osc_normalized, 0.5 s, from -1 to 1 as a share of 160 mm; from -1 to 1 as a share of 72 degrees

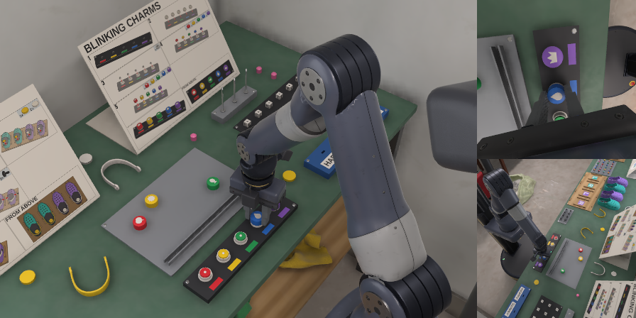R 435 -117 836, -1 -1 -100, -98 -19 1, 29. Base. Camera -52 570 1874, 43 -55 -71, -79 -62 0

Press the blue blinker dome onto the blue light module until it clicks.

[-0.005, 0.002, -0.072, 0.000, 0.000, 0.000, 0.63, 0.000, 0.000, 0.000]
